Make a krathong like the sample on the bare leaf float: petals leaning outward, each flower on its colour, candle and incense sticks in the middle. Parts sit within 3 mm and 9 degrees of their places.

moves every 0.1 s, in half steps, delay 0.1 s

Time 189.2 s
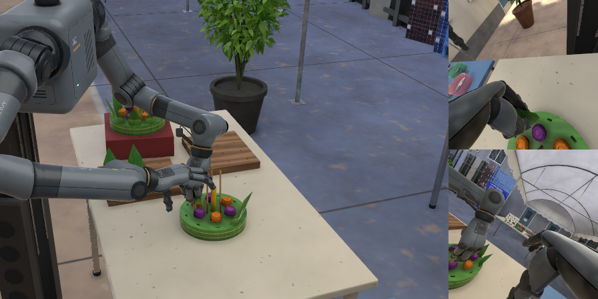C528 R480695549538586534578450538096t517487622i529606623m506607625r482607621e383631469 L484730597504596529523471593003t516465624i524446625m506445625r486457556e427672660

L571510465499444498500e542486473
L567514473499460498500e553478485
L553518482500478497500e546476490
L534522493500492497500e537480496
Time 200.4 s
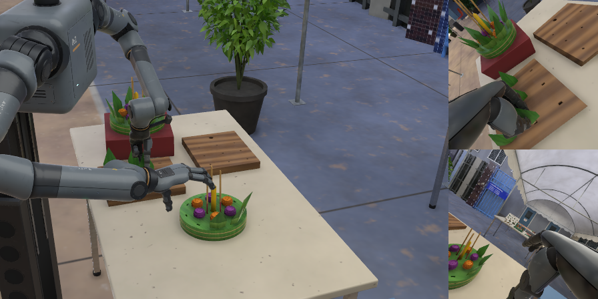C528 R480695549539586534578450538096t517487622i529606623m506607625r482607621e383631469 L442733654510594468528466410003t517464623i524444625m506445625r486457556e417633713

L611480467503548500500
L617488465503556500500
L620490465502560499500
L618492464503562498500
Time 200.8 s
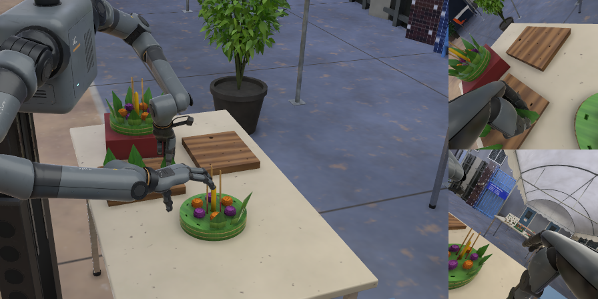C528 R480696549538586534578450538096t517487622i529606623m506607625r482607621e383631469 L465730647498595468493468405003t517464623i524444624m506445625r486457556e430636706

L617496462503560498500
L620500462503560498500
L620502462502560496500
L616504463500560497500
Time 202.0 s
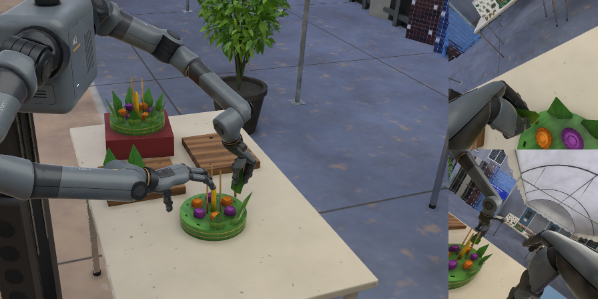C528 R480696549538586534578450538096t517487622i529606623m506607625r482607621e383631469 L517736630478596483425472440003t517464623i524444624m506445625r486457556e455641681

hold
hold
hold
L500504500
L500508500501502502500
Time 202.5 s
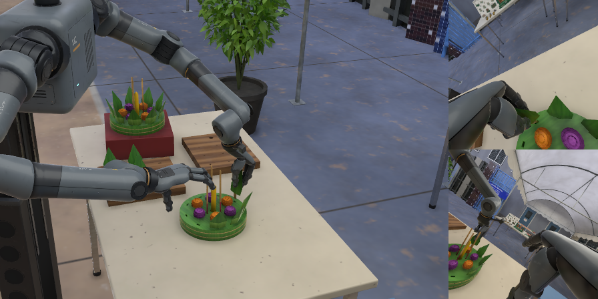C528 R480696549538586534578450538096t517487622i529606623m506607625r482607621e383631469 L517737630479596482425472439003t517464623i524444624m506445625r486457556e455641681

L500512500
L500510500
L499510498
L500510500
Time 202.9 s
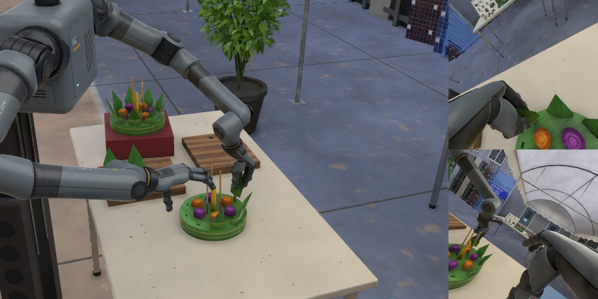C528 R480696549538586534578450538096t517487622i529606623m506607625r482607621e383631469 L517739631478596483425472440003t517464623i524444624m506445625r486457556e455642680

L500512500
L498512501
L500510500
L500510500
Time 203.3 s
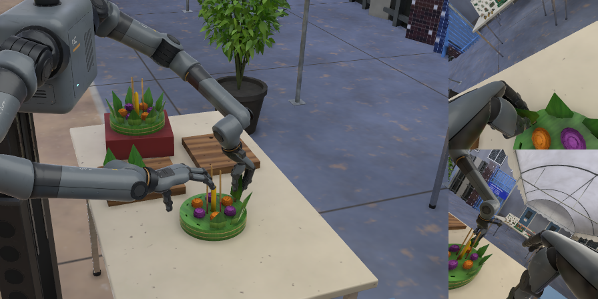C528 R480696549538586534578450538096t517487622i529606623m506607625r482607621e383631469 L517741631478596483425472440003t517464623i524444624m506445625r486457556e455643679

L500510500
L500510500
L500510500
L498510501
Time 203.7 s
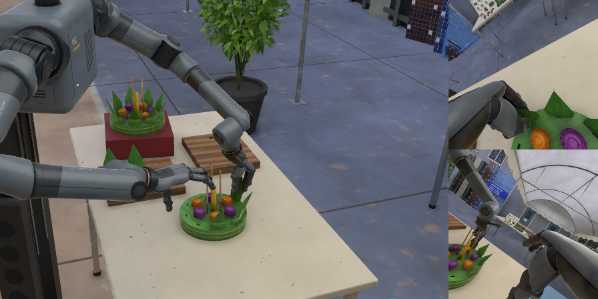C528 R480696549538586534578450538096t517487622i529606623m506607625r482607621e383631469 L517743630478596483425472440003t517464623i524444624m506445625r486457556e455644677

L500506500
L500502500
L500500500
hold
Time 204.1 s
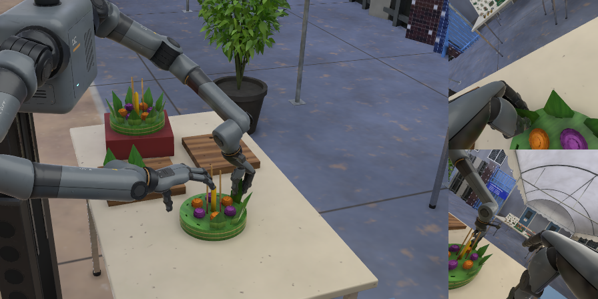C528 R480696549538586534578450538096t517487622i529606623m506607625r482607621e383631469 L517745631478596483425472440003t517464623i524444624m506445625r486457556e455644677

Lt501485495i499508497m500508496
Lt500495499i500503499m500503499
Lt500501500i500499500m500499500
Lt500501500i500499500
Lt500501500i500498500m500498500
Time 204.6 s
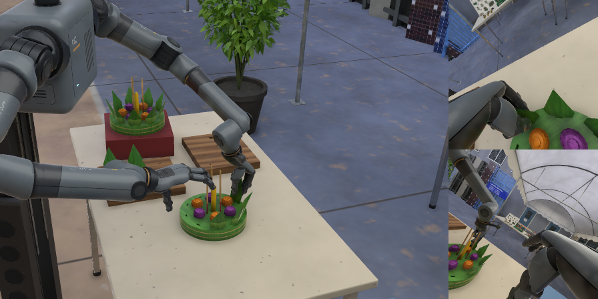C528 R480696549538586534578450538096t517487622i529606623m506607625r482607621e383631469 L517745631478596483425472440006t517466624i524443625m506444625r486457556e455644677

Lt500502500i500498500m500498500
Lt500505500i501494500m500492500r500501502
Lt500508500i501492500m500491500r500501505
Lt500505500m500493500r500501505
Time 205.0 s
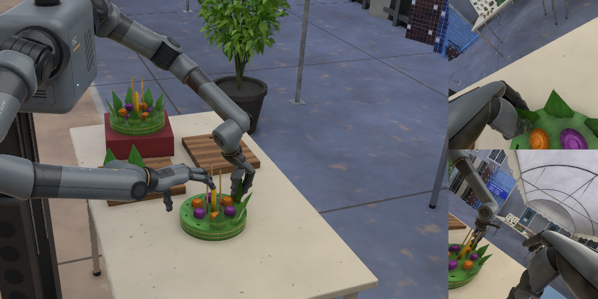C528 R480696549538586534578450538096t517487622i529606623m506607625r482607621e383631469 L517745631478596483425472440014t517469624i525439625m506439625r487458557e455644677

Lt500502500r500501505
L500498500r500501505
L504486502r500501505
L507470507e499492513
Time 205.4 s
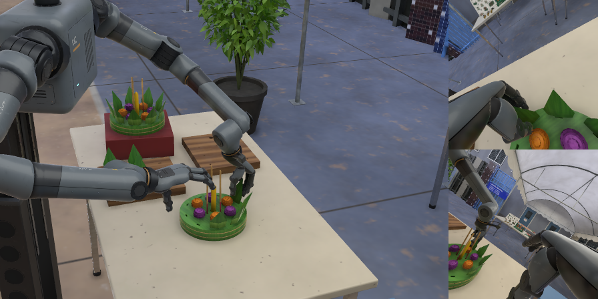C528 R480696549538586534578450538096t517487622i529606623m506607625r482607621e383631469 L517744631478596483425472440023t517473624i525434625m506434625r487459564e455644677

L512446511e500480524
L515432514e503470529
L510436515e502470528
L500454517t500502500i500498500m500498500
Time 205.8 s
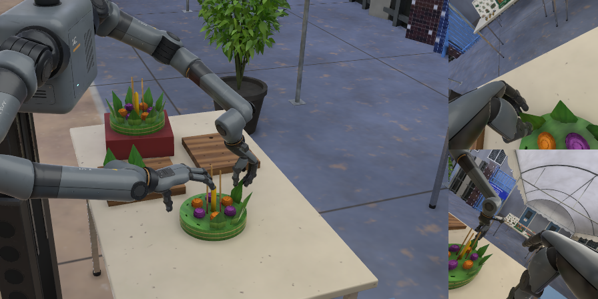C528 R480695549538586534578450538096t517487622i529606623m506607625r482607621e383631469 L520732633478596483425472440023t517473624i525434625m506434625r487460566e455638683

L475474530501498502500
L448484548501492502500
L420492563498484501500
L404494572498474501500
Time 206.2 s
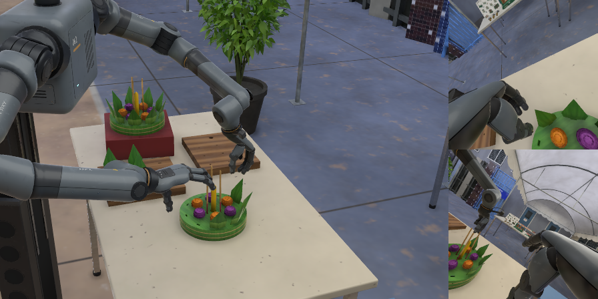C528 R480696549538586534578450538096t517487622i529606623m506607625r482607621e383631469 L515727639478596483427472438026t517474624i525432625m506432625r487460566e451635691

L394498572498466501500
L392500568500462503500
L389502565498460504500
L387502562498458504500
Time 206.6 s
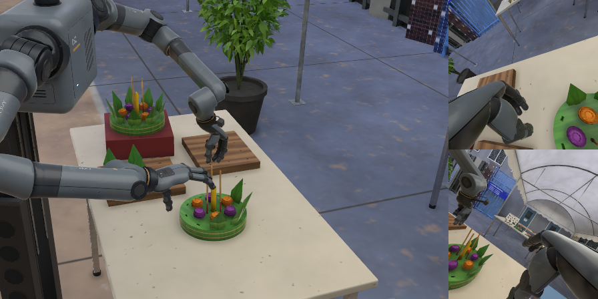C528 R480695549538586534578450538096t517487622i529606623m506607625r482607621e384631469 L490726656483596477446471421026t516475624i525432625m506432625r487460566e434627708

L386502560498458501500
L384504557498460501500
L383504552498460501500
L382504551498460501500
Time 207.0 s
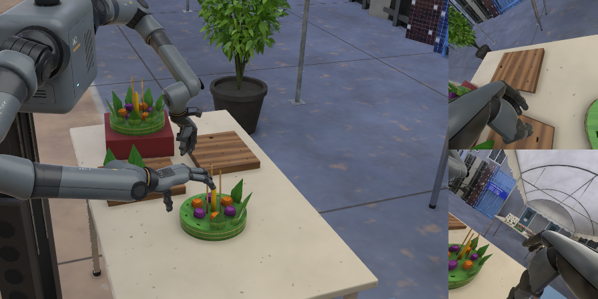C528 R480695549538586534578450538096t517487622i529606623m506607625r482607621e384631469 L465727669491595471472470409026t516475624i525432625m506432625r487460566e420618716

L380504548497460502500
L380504545497460502500
L378504541498458501500
L378502539498460501500
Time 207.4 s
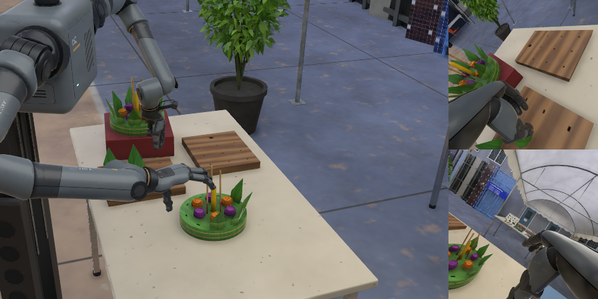C528 R480696549538586534578450538096t517487622i529606623m506607625r482607621e383631469 L440728679500595468501468405026t517475624i525432625m506432625r487460566e409607719

L378502534498462501500
L378504531498466501500
L388504525500474500500
L401502518501484502500
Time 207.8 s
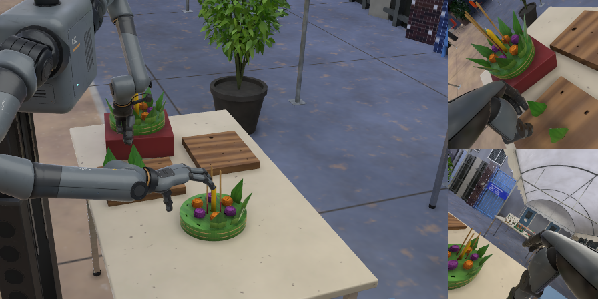C528 R480695549538586534578450538096t517487622i529606623m506607625r482607621e383631469 L417728686508594468524467409026t517475624i525432625m506432625r487460566e404601720

L430502512
L456502507500498500500
L481500504
hold
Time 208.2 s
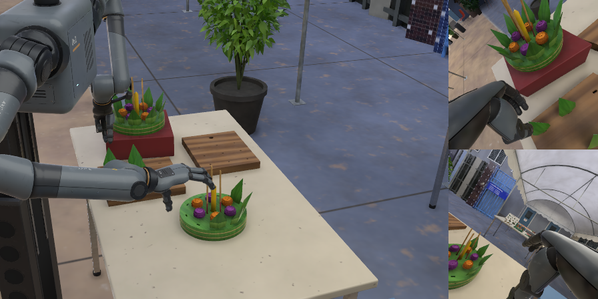C528 R480695549539586534578450538096t517487622i529606623m506607625r482607621e383631469 L400729689511594468531466411026t517475624i525432625m506432625r487460566e401598720

L500500500
hold
hold
L502510496
L503522491
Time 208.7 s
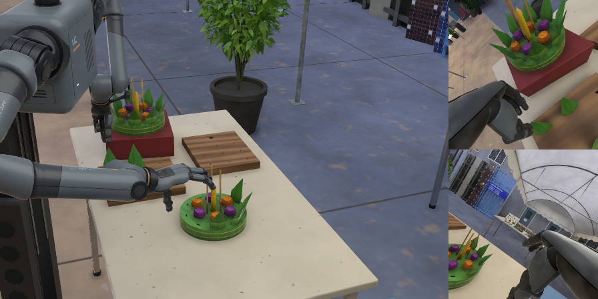C528 R480695549538586534578450538096t517487622i529606623m506607625r482607621e383631469 L400729689511594469531467411026t517475624i525432625m506432625r487460566e401599720

L504540485500498500500
L506554481
L508562477
L508560477
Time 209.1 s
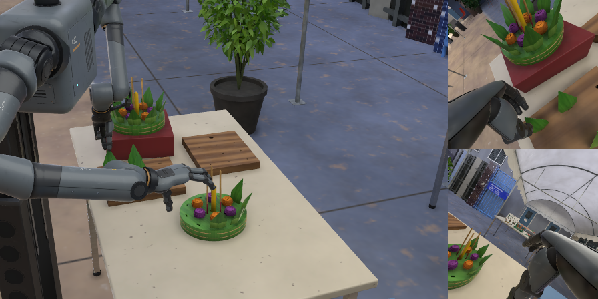C528 R480695549538586534578450538096t517487622i529606623m506607625r482607621e383631469 L401739685511594469532467411026t517475624i525432625m506432625r487460566e400612720

L506546484
L503528491500500500500
L501514494
hold
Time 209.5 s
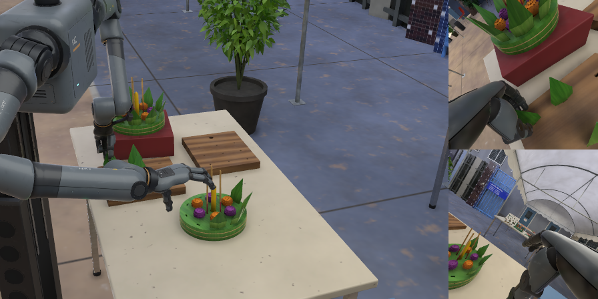C528 R480695549538586534578450538096t517487622i529606623m506607625r482607621e383631469 L402748682511594468532466411026t517475624i525432625m506432625r487460566e400620719

hold
Lt500496500i500503500m500504500
Lt500494500i500505500m500506500
hold
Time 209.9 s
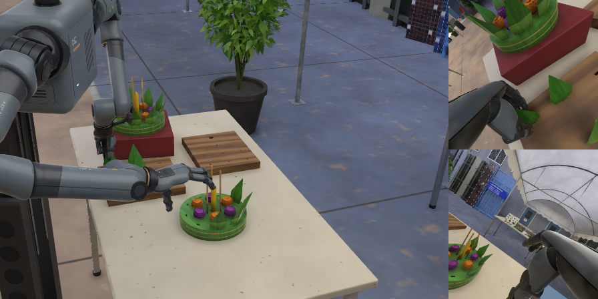C528 R480695549538586534578450538096t517487622i529606623m506607625r482607621e383631469 L402748682511594468532467411021t517472624i525434625m506435625r487460566e400620719

Lt500495500i500505500m500506500
Lt500496500i500505500m500506500
Lt500496500i500505500m500506500
Lt500495500i500505500m500506500
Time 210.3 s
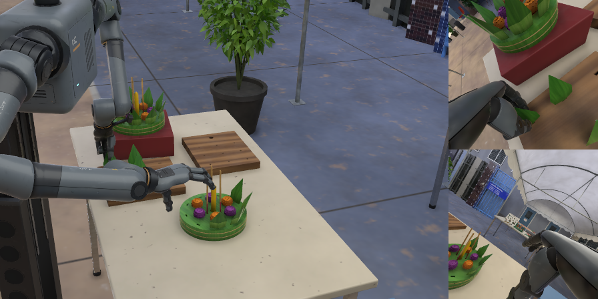C528 R480695549538586534578450538096t517487622i529606623m506607625r482607621e383631469 L402748682511594468532467411009t517467624i525440625m506442625r487460566e400620719

Lt501500500i500505500m500506500
Lt500501500i499505500m500501500
Lt500497499i500501500m500502499
Lt501487496i500503498m500504497r500500499
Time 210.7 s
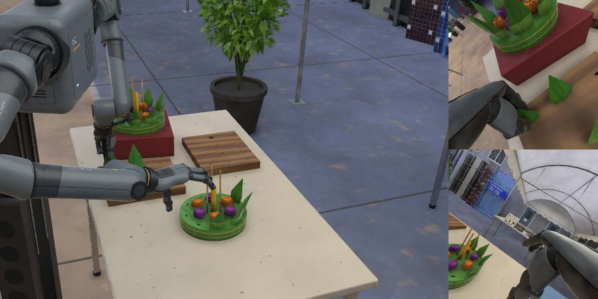C528 R480696549538586534578450538096t517487622i529606623m506607625r482607621e383631469 L402748682511594468532467411007t517468624i524444625m506445626r487460566e400620719

Lt502479494i500506497m500508496r500500497
Lt503476492i499510496m500511495
Lm500511495r500500497
Lt503479492m500511494r500500497
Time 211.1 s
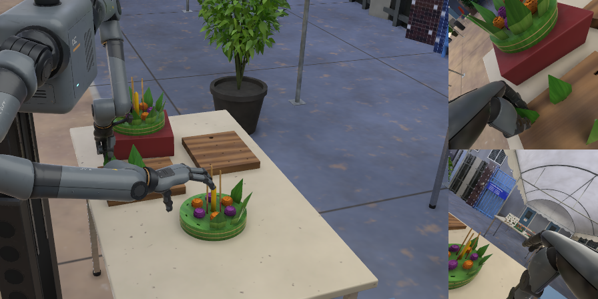C528 R480696549538586534578450538096t517487622i529606623m506607625r482607621e383631469 L402748682511594468532466411003t516464624i524444625m506445625r487459564e400620719

hold
Lr500500497
L501498502
L500486503i499510496r500499497
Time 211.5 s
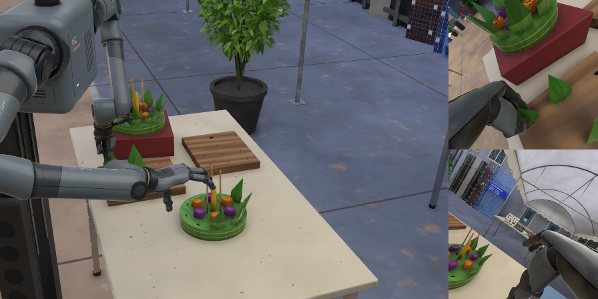C528 R480696549538586534578450538096t517487622i529606623m506607625r482607621e383631469 L403748682511594468532466411003t516464624i524444625m506445625r487459560e400620719

L500470503
L498454504
L499440506r500499498
L500426507
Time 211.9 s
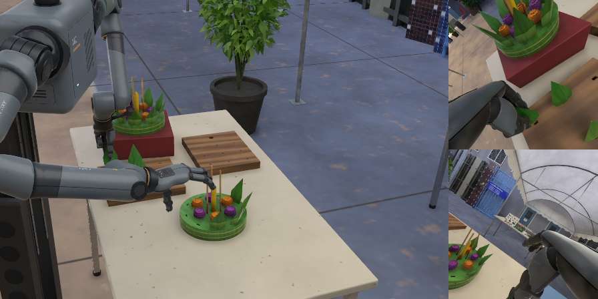C528 R480695549538586534578450538096t517487622i529606623m506607625r482607621e383631469 L402738683511594469532467411003t517464624i524443625m506446625r487458558e401611720

L502420506
L508436501
L523458494500498500500
L552476483500492500500
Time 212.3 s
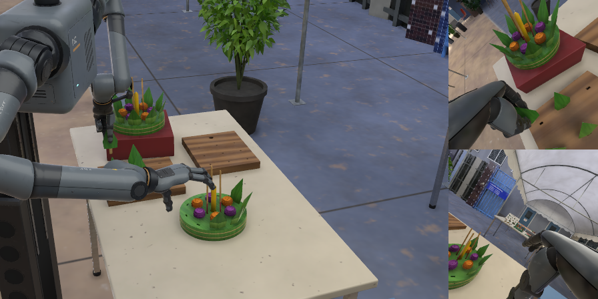C528 R480696549539586534578450538096t517487622i529606623m506607625r482607621e383631469 L404725683511594469532467411003t517464624i524443625m506446625r486458556e402597719

L579486474500482500500
L598494458500462500500
L608496444500444500500
L609498436501434502500e539578497
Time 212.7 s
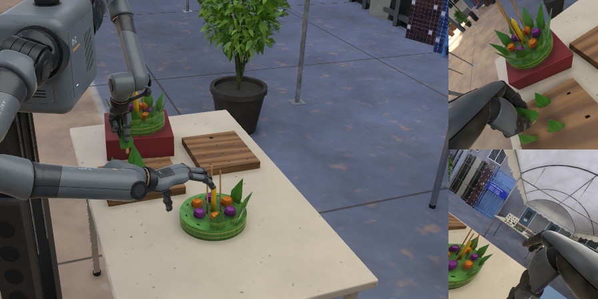C528 R480695549539586534578450538096t517487622i529606623m506607625r482607621e383631469 L421722677517594472550467420003t517464624i524443625m506446625r486458556e405601720

L608500427501428502500e551592486
L603502421503426500500
L599502414501424502500
L594502408501426502500
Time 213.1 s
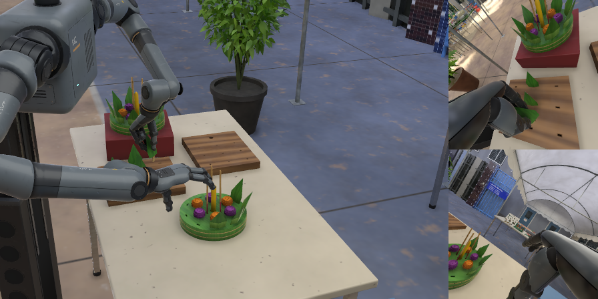C528 R480695549539586534578450538096t517487622i529606623m506607625r482607621e383631469 L447722659528595488588469463003t517464624i524443625m506446625r486458556e418626715

L589504404501426502500
L585506399501424502500
L580506395501424502500
L574508390500426503500
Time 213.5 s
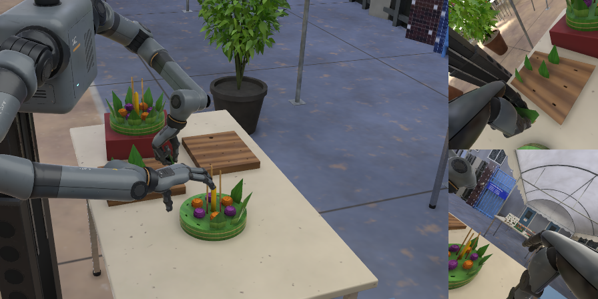C528 R480695549538586534578450538096t517487622i529606623m506607625r482607621e383631469 L466724637528596506595471516003t517464624i524443625m506446625r486458556e430644701

L567510387498426501500
L561512384500426500500t501479492i499511496m500510496r500499500
L555514383500428500500
L545520386497440500500
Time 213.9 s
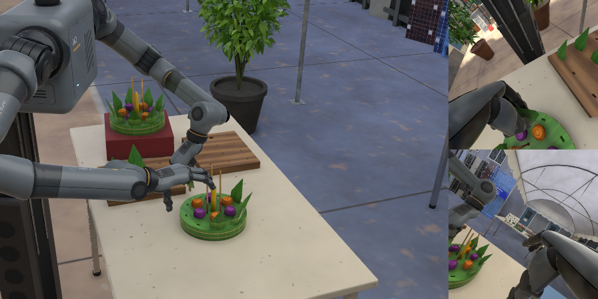C528 R480696549538586534578450538096t517487622i529606623m506607625r482607621e383631469 L479726612518596520573473563003t516464624i524443625m506445625r486457556e440656682

L538524393499456498500
L525530417499474498500
L514536444498488497500
L506538474
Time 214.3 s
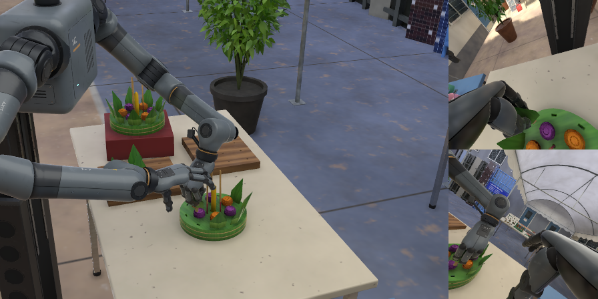C528 R480696549538586534578450538096t517487622i529606623m506607625r482607621e383631469 L484732594513597523556474578003t516464624i524443625m506445626r486457556e445660667

L501534494
L500522503499500498500
hold
hold
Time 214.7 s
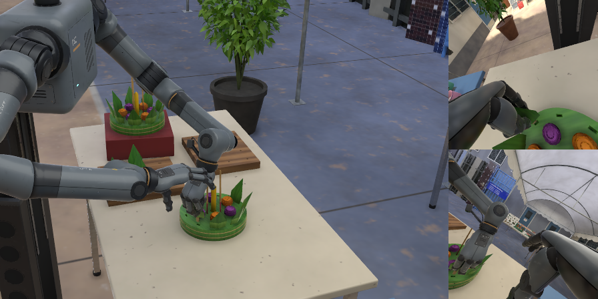C528 R480695549538586534578450538096t517487622i529606623m506607625r482607621e383631469 L484737593513597522556474579003t516464624i524443625m506445626r486457556e444661665

hold
L500502500500500497500
L500506500502498496500
L500510500
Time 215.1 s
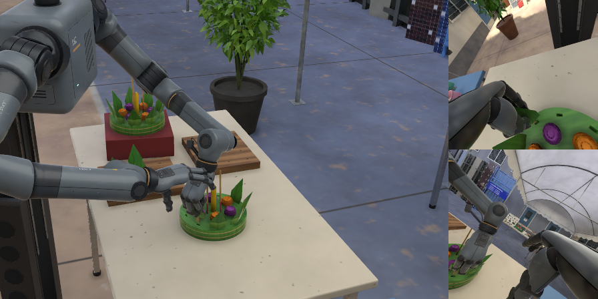C528 R480696549538586534578450538096t517487622i529606623m506607625r482607621e383631469 L484738593515596523555473579003t516464624i524443625m506445626r486457556e444661665

L500512500502498499500
L500512500
L500510500
L500510500
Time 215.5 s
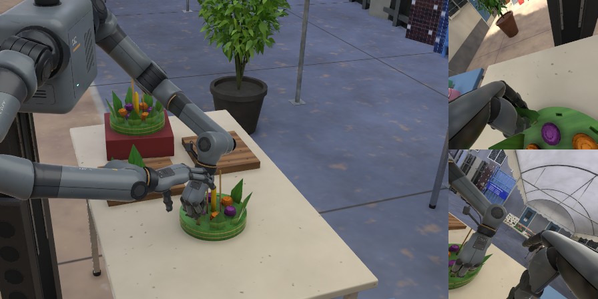C528 R480696549538586534578450538096t517487622i529606623m506607625r482607621e383631469 L485740593515596524554472579003t516464624i524443625m506445626r486457556e444662664

L500510500
L498510501
L498510501
L499512498
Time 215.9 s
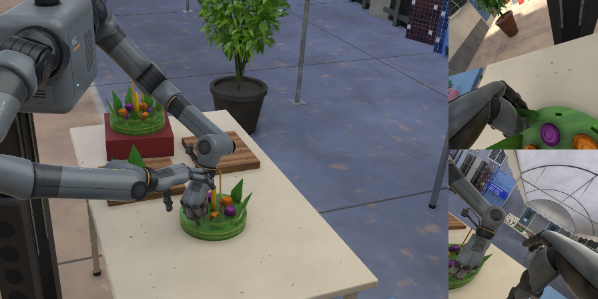C528 R480696549538586534578450538096t517487622i529606623m506607625r482607621e383631469 L484742593515596524554472579003t516464624i524443625m506445626r486457556e443662663

L499512498
L500510500
L500510500
L500508500
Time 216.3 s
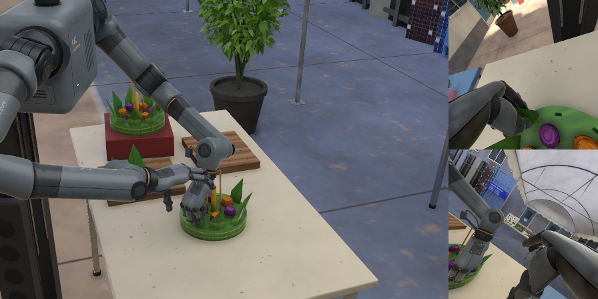C528 R480696549538586534578450538096t517487622i529606623m506607625r482607621e383631469 L484745593515596524554472579003t516464624i524443625m506445626r486457556e443663662

hold
L500500500
hold
hold
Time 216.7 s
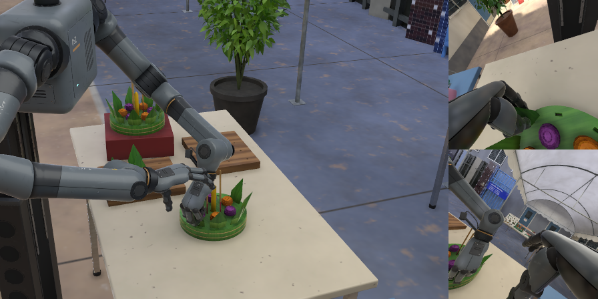C528 R480695549539586534578450538096t517487622i529606623m506607625r482607621e383631469 L484745592515596524554472579003t516464624i524443625m506445626r486457556e443663661

hold
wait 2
Lt502486495i499508497m500507496
Lt500497499i500502499m500502499
Lt500501500i500499500m500499500
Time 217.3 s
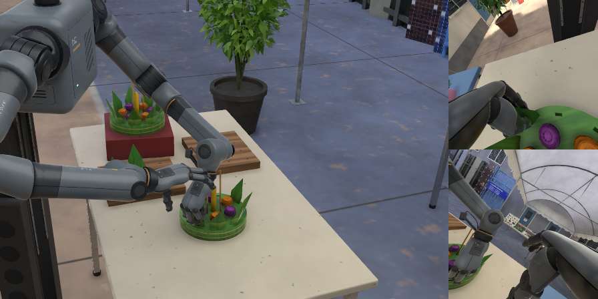C528 R480695549538586534578450538096t517487622i529606623m506607625r482607621e383631469 L484745592515596524554472579004t516465624i524443625m506445625r486457556e443663662

Lt500501500i500498500m500498500
Lt500501500i500498500m500498500
Lt500502500i500497500m500497500
Lt500506500i501494500m500491500r500501502
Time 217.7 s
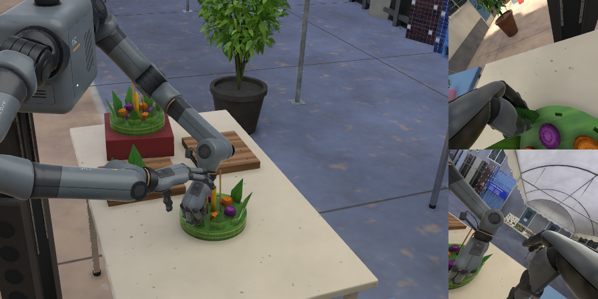C528 R480696549538586534578450538096t517487622i529606623m506607625r482607621e383631469 L484745592515596524554472579009t516467624i525441625m506443626r486457556e443663662

Lt500508500i501493500m500490499r500501505
Lt500505500m500493499r500501505
Lt500501500r500501505
Lr500501505
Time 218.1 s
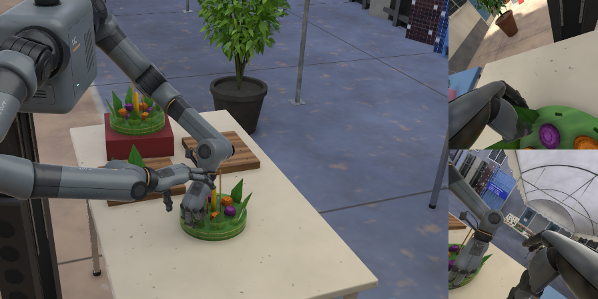C528 R480695549538586534578450538096t517487622i529606623m506607625r482607621e383631469 L484745592515596524554472579023t516473624i525434625m506434625r487458562e443663661

Lr500501504
L500496500r500501503
L498482497r500501502
L494464492
